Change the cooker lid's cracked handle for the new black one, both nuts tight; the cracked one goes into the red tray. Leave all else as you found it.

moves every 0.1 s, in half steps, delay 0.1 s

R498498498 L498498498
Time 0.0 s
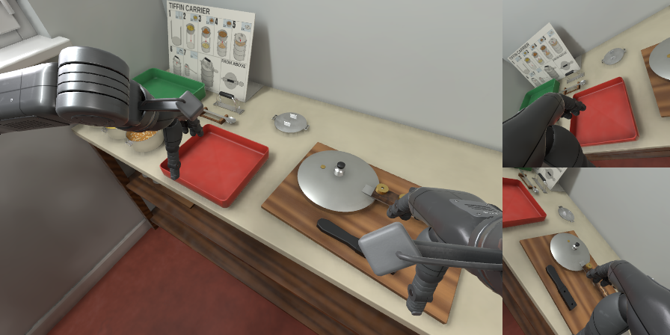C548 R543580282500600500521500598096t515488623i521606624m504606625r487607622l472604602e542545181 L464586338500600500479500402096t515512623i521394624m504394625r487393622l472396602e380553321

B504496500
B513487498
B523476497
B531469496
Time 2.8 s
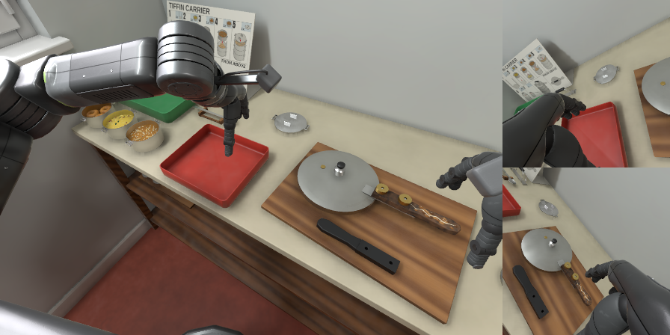C548 R566580293500600500523500597096t515488623i524605624m506606625r490540570l478539562e563545193 L488586351500600500477500403096t515512623i521394624m504394625r487393622l472396602e404553335

R500498500r500500496
R508502499502504502500r500500498e508514499
R518510502503508506500r500500499e518532500
R531520505505510508500e524548504
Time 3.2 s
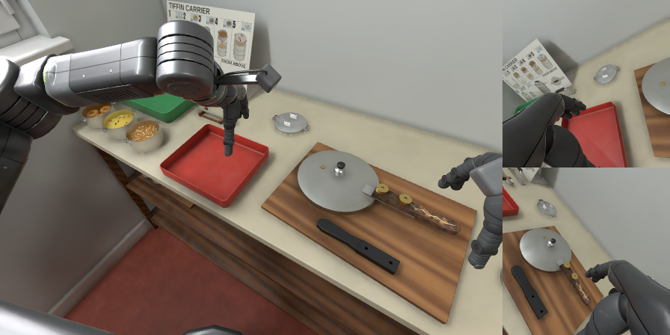C548 R568581294499600501524500597096t515488623i524605624m506606625r490540567l479539560e564546193 L488586351500600500477500403096t515512623i521394624m504394625r487393622l472396602e404553335

R539530510505512510500e531560509
R542536516505514512500e536570519
R539544526503516512500e541578532
R536550539501516510500e543582546
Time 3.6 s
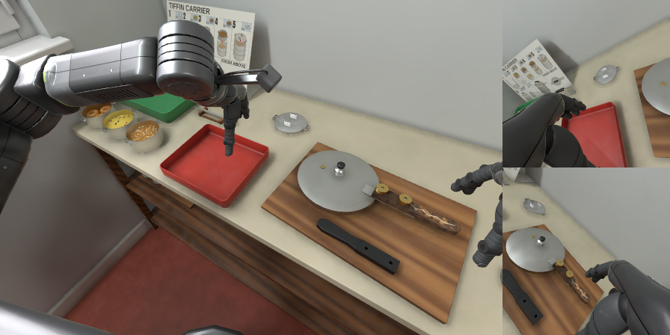C548 R576588296491599505533499594096t515488623i524605624m506606625r490540567l479539560e570557194 L488586351500600500477500403096t515512623i521394624m504394625r487393622l472396602e404553335

R527552554499514508500e543578564
R519550564496510504500e538564575
R509544573496508500500e534550583
R502534576496508496500e527538588
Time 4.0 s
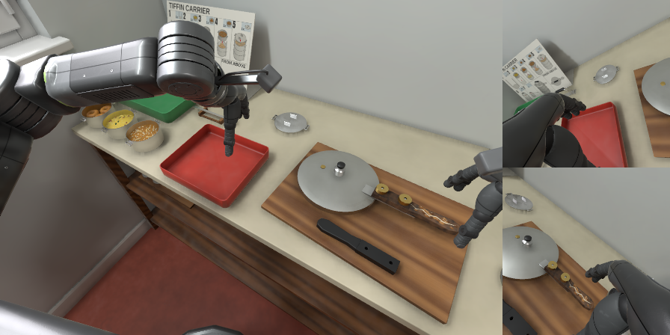C548 R581598308486599504541502591096t515488623i524605624m506606625r490540567l479539560e578573206 L488586351500600500477500403096t515512623i521394624m504394625r487393622l472396602e404553335

R496520577495508490500e521526590
R491512571495506486500e515512585 Le504498502
R490500565497504486500e510502575
R491494555499504486500e504492564
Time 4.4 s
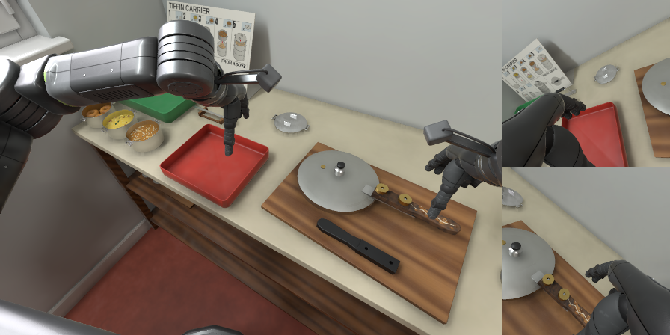C548 R581603323492600501545503589096t515488623i524605624m506606625r490540567l479539560e583579224 L488586351500600500478500403096t515512623i521394624m504394625r487393622l472396602e404552335

R492492541499504486500e503490550
R495490527499504490500
R495492515499502494500
hold
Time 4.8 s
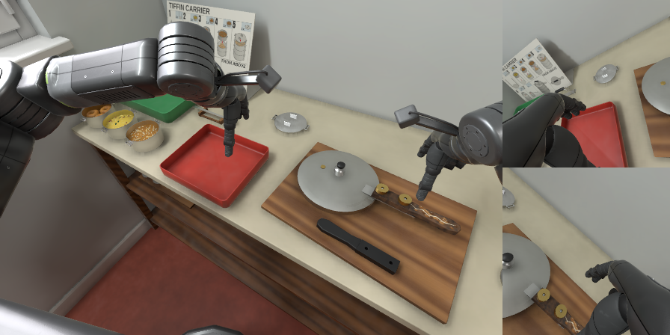C548 R580602331499600500548501588096t515488623i524605624m506606625r490540567l479539560e583577235 L488586351500600499477500403096t515512623i521394624m504394625r487393622l472396602e404553336

hold
hold
hold
hold
hold
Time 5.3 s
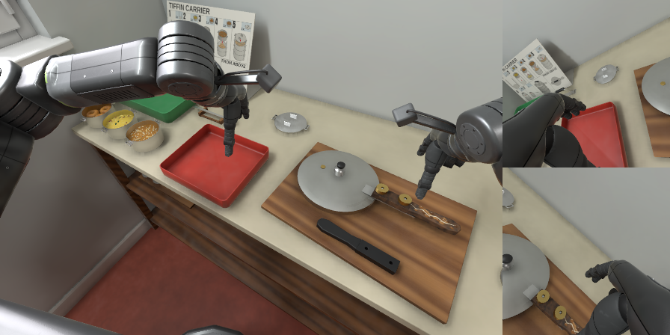C548 R580602331500600500548500588096t515488623i524605624m506606625r490540567l479539560e583577236 L488586351500600500477500403096t515512623i521394624m504394625r487393622l472396602e404553336

hold
R496494496
hold
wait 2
R498500498500512500500t500504501i500493501m500496500 L482496500
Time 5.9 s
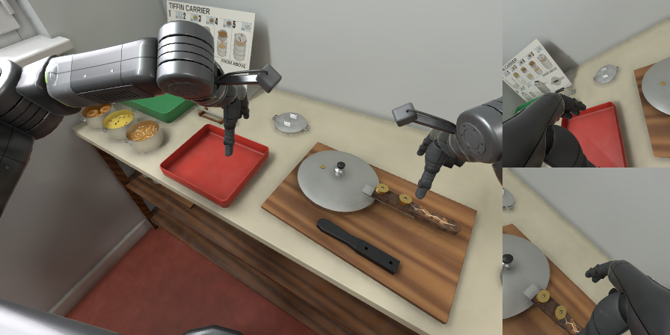C548 R580601331500600500548500588096t515488623i524605624m506606625r490540567l479539560e583577236 L488586351500600500477500403096t515512623i521394624m504394625r487393622l472396602e404553336

R498504498500526500500t500510501i500487501m500490500 L462494502
R496510500500550500500t500511501i500486501m500488500 L432492505
R498516500500572500500t500513500i500489500m500488500 L406492507e414504505
R496520502500588498500t500512500i500489500m500488500 L391492511e397500498
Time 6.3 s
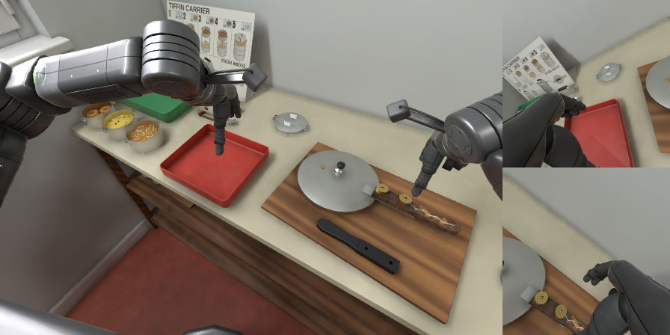C548 R580603331499600500563501578084t515497624i524593626m506597625r490540567l479539560e583577238 L481585351500600500477500403096t515512623i521394624m504394625r487393622l472396602e397554336

R498522500500596498500t500513500i500490500m500488500 L385490512e393506493
R500522500500598498500t500506500i500496500m500490500e484500582 L384490510e394512488
R502522500500598500500t500505500i500497500m500495500e480492580 L384488510
R498520500500590500500t500503500i500498500m500499500r500500499e477464571 L394490509
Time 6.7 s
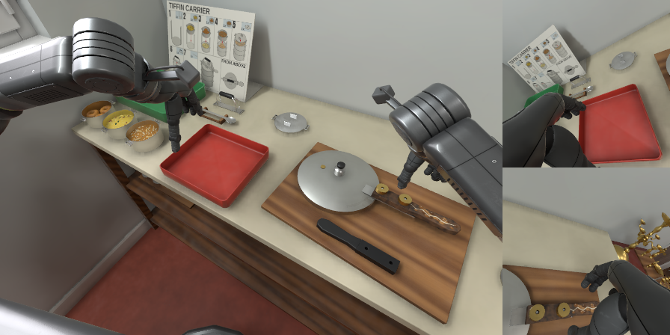C548 R580608331499600500597500524057t515510624i524582626m506583625r490540567l479539560e581577252 L459584354501600500477500403096t515512623i521394624m504394625r487393622l472396602e376555335

R498520500498582500500t501515499i499491499m500494499r500500497l500501498e474438561 L402492506
R500518500500582500500t500501500i500499500m500499500r500500499l500501500e470426557 L406490507
R502518498500590500500t500499500m500499500l500500501e464438562 L402490508
R500520500500596498500r500500501e458448564 L408492507
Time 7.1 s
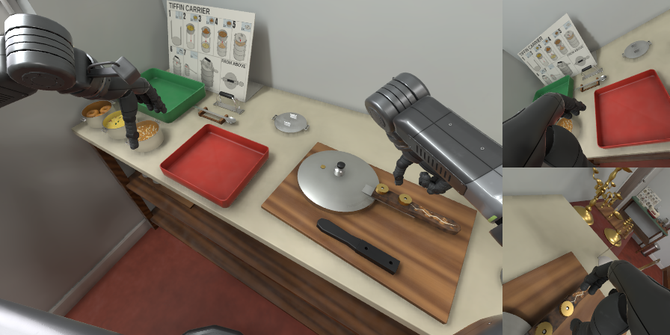C548 R580613332499600500594501465042t516519624i523576625m506578625r490540565l478539558e576567264 L438582356501600500477500403096t515512623i521394624m504394625r487393622l472396602e357558329

R500520500498598498500e455464569 L430492505
R500522500500596500500e458476561 L458496502
R502522500500592500500e461492554
R502518500500578500500e468498541
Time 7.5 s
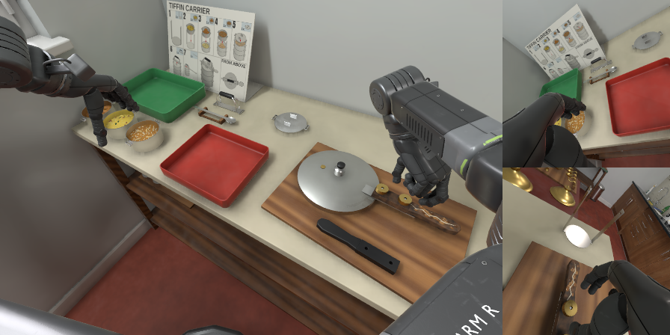C548 R580617332500600500551500414050t515514624i524580626m506579625r490540566l478539560e568559277 L424581357501600500477500403096t515512623i521394624m504394625r487393622l472396602e345561323

R500512498500554500500e481506528 L500496498
R498506498502530500500e492506517
R498500496500514500500
hold
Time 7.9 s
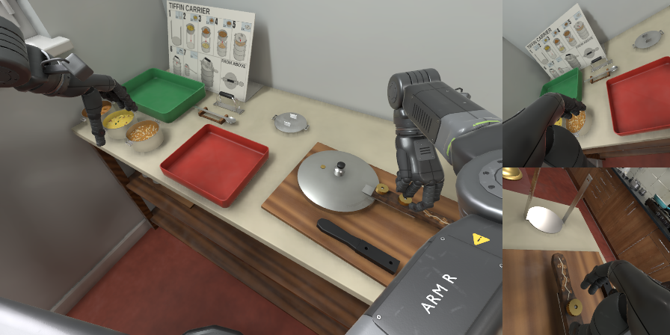C548 R581621332501600500512500401050t515514624i524580626m506579625r490540566l478539560e563559283 L423581357500600500477500403096t515512623i521394624m504394625r487393622l472396602e344561323

hold
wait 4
L498498496
hold
hold
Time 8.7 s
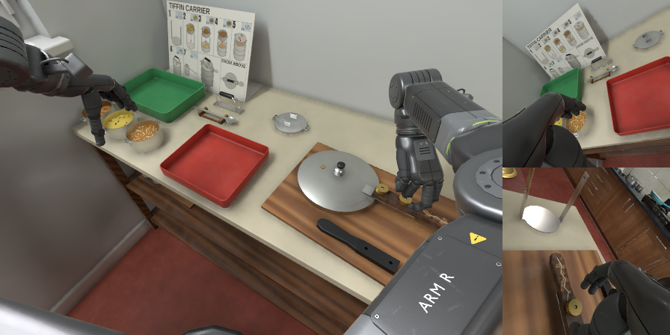C548 R581621332500600500510500400050t515514624i524580626m506579625r490540566l478539560e563559283 L423581357500600500477500403096t515512623i521394624m504394625r487393622l472396602e344562323

hold
R500504498502496500500t500506500i500495500m500495500
R502512500502492500500
R502518498500490500500i500494500m500495500
R502520498500490502500t500504500i500494500m500495500
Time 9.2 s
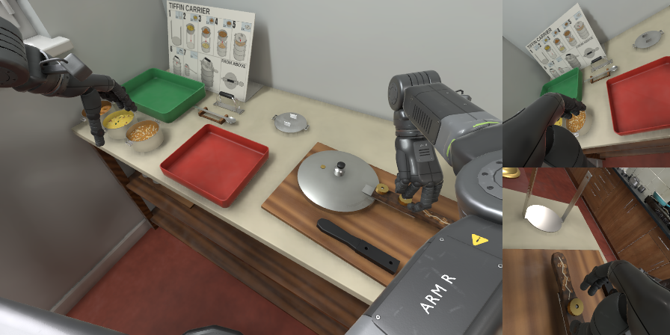C548 R581622332501600501512501401043t515518624i524576626m506576625r490540566l478539560e564560283 L423581357500600500477500403096t515512623i521394624m504394625r487393622l472396602e344562323

R502516498500490500500t500504500i500494500m500495500
R500512498500490500500i500494500m500495500
R498506498500490500500t500504500i500494500m500495500
R500502498500490500500t499504500i500494500m500495500
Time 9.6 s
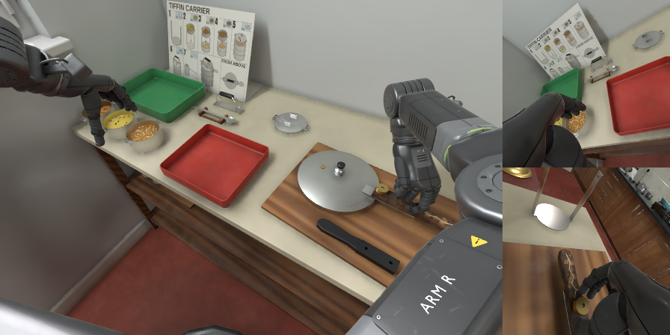C548 R581626332500600500519500402032t516522624i524569626m506570625r490540566l478539560e564561283 L423581357500600500477500403096t515512623i521394624m504394625r487393622l472396602e344562323

R500498498500490500500t499504500i500494500m500495500
R500498498500490500500t500504500i500494500m500495500
R498496498500490500500t500505500m500495500
R498496500500484500500t500505500i500499499m501500500
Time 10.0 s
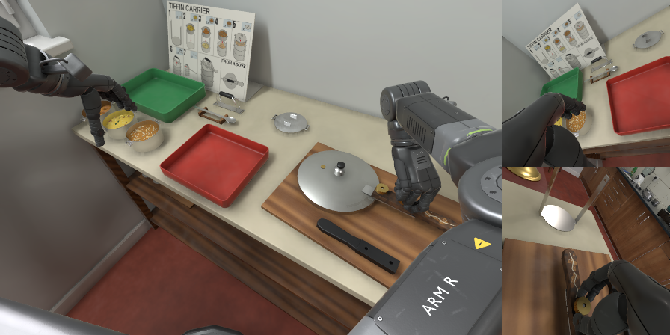C548 R582626332500600500526500403022t515527624i524563626m506564625r490540566l478539560e565561282 L423581357500600500477500403096t515512623i521394624m504394625r487393622l472396602e344562323

R498498500500452500500t500505499i499495499m500498499l501500499e506480481
R498498500502416500500t501513496i498491497m500494497r500501498l501500498
R498496498502394500500t501519493i498487496m499489495r500500497l501500497
R498498496500390500500t501520493m499489495r500500497
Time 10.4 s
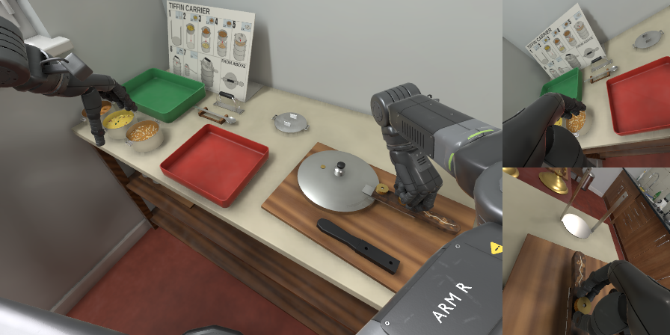C548 R582626332500600500556500417019t516529624i524561626m506564626r490540565l479539559e566557278 L423581357500600500477500403096t515512623i521394624m504394625r487393622l472396602e344561323

R498498496500390498500i498487496m500488496r500500497l501500497e545514423
R498496498500390498500t500520493m500489496r500500497e550534413
R500496498500390500500r500500497l501500498e549544403
R500496498500390500500i497489496r500500497l500500498
